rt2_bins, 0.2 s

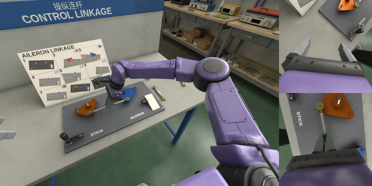R 541 -6 61, -5 45 -89, 99 11 0, 12. L 492 367 149, 32 -42 -85, -79 -61 0, 94. Base. Head -20 46. Camera 126 -28 543, 65 -24 -72, -34 -94 0

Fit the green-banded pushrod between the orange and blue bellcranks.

0 128 128 127 128 128 128 255 128 128 128 128 128 128 0 128 128 128 128 128
